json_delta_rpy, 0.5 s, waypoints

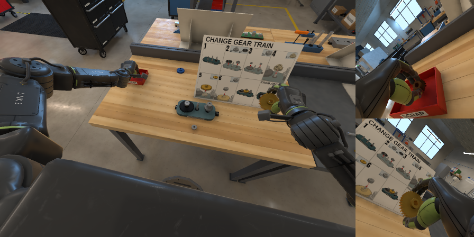R 477 -265 175, 50 -3 -86, 86 -7 51, 64, tips 16 7 125, 24 86 126, 6 86 125, -10 43 56, -22 42 51. L 671 394 41, 46 13 -88, -85 -23 -48, 17, tips 16 -31 124, 24 -63 126, 7 -63 124, -10 -43 56, -22 -41 51. Base. Head 12 58. Camera 91 14 568, 51 11 -85, 21 -98 0

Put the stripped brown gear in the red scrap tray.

{"right": {"position": {"x": -0.8, "y": -0.1, "z": 0.7}, "rotation": {"roll": 0.1, "pitch": 0.0, "yaw": 0.0}, "grip": 0.51, "thumb": {"thumb_x": -1.0, "thumb_y": 25.0, "thumb_z": -3.0}, "index": {"index_x": -1.5, "index_y": -12.2, "index_z": -1.1}, "middle": {"middle_x": 0.1, "middle_y": -11.1, "middle_z": -2.0}, "ring": {"ring_x": -0.2, "ring_y": -0.2, "ring_z": -0.1}, "little": {"little_x": 0.3, "little_y": 0.0, "little_z": -0.1}}, "left": {"position": {"x": 0.0, "y": -0.5, "z": -6.6}, "rotation": {"roll": 0.0, "pitch": -0.1, "yaw": 0.0}, "grip": 0.02, "thumb": {"thumb_x": 1.0, "thumb_y": -16.0, "thumb_z": -5.0}, "index": {"index_x": -1.8, "index_y": 10.9, "index_z": -3.5}, "middle": {"middle_x": -0.2, "middle_y": 4.4, "middle_z": -1.7}, "ring": {"ring_x": -0.4, "ring_y": 0.5, "ring_z": -0.4}, "little": {"little_x": 0.4, "little_y": 0.0, "little_z": -0.1}}}
